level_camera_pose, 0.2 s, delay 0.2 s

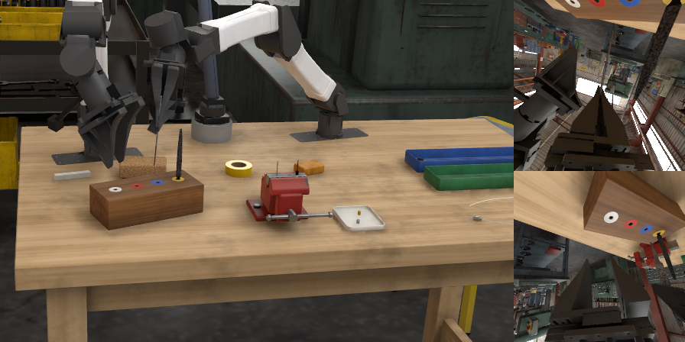R -230 545 1462, 54 80 -25, 39 3 92, 36. L -157 500 1533, -2 28 -96, 100 8 0, 1. Camera 678, 2 35 94, 100 -6 0
R442636616554580475539503592036 L461625633498528404600508500001

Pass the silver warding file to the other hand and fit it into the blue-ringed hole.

R442637615553581475539504592036 L461626633498528404600508500000
